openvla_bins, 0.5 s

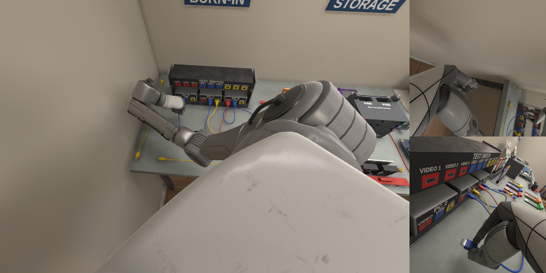R -134 -132 880, 0 34 94, 100 -7 3, 4, tips 16 36 134, 17 63 136, 7 49 67, -11 47 60. L -268 474 531, 40 -85 34, 56 -6 -82, 104, tips 9 10 133, 25 -112 135, 6 -113 135, -11 -113 131. Base. Head -47 59. Camera 752, 0 -52 -85

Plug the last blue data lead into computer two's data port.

146 114 148 126 149 163 0 130 141 119 131 115 118 128 128 128 128 128 128 128 128 128 128 128 128 255 128 128 128 128 128 128 128 128 128 128 128 128 128 128 128 128 128
